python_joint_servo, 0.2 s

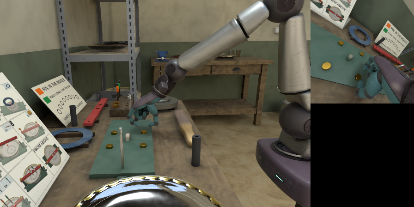R joints 0 18 -21 107 25 22 -25, 549 -131 837, 0 0 -100, 97 -23 0, 22, tips 16 22 107, 17 73 108, 6 44 67, -10 42 59, -22 41 53. Torso joints 485. Base. Camera 538 633 1147, -4 -96 -28, -100 5 -1
arm.servo_j([0.006, 0.306, -0.361, 1.860, 0.440, 0.380, -0.443])
arm.gripper.move(0.022)
arm.move_thumb(0.016, 0.022, 0.107)
arm.move_index(0.017, 0.073, 0.108)
arm.move_middle(0.006, 0.044, 0.067)
arm.move_ring(-0.010, 0.042, 0.059)
arm.move_little(-0.022, 0.041, 0.053)
torso.move(0.485)
base.move(0.000, 0.000, 0.000)

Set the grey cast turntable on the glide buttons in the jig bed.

arm.servo_j([-0.037, 0.274, -0.410, 1.828, 0.389, 0.445, -0.390])
arm.gripper.move(0.023)
arm.move_thumb(0.016, 0.021, 0.106)
arm.move_middle(0.007, 0.044, 0.073)
arm.move_ring(-0.010, 0.041, 0.063)
arm.move_little(-0.022, 0.040, 0.056)
